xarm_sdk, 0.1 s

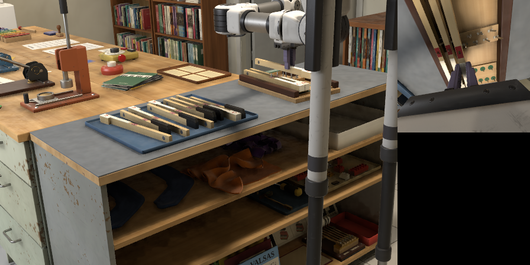R 677 -328 100, 0 0 -100, -11 -99 0, 12. Camera -723 1136 573, 76 -56 -34, -61 -79 -5
arm.set_servo_cartesian([677.2, -327.7, 99.9, 179.8, 0.2, -6.2])
arm.set_gripper_position(95)

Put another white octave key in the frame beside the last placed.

arm.set_servo_cartesian([677.2, -327.7, 96.9, 179.9, -0.1, -6.5])
arm.set_gripper_position(2)
